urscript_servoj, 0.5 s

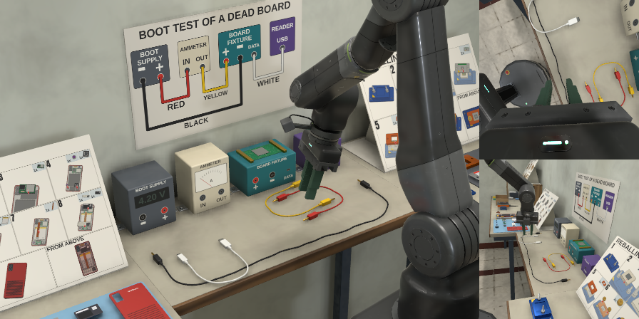R joints 3 24 105 20 47 -84, 443 -24 146, 10 25 -96, 93 -37 0, 28. Torso joints 453. Camera -571 928 968, 70 -53 -47, -61 -79 -3
servoj([0.0500, 0.4267, 1.8328, 0.3488, 0.8262, -1.4736])
rq_move(190)
set_torso([0.453])

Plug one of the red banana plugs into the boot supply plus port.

servoj([0.2816, 0.7396, 1.4969, 0.3963, 1.0236, -2.0396])
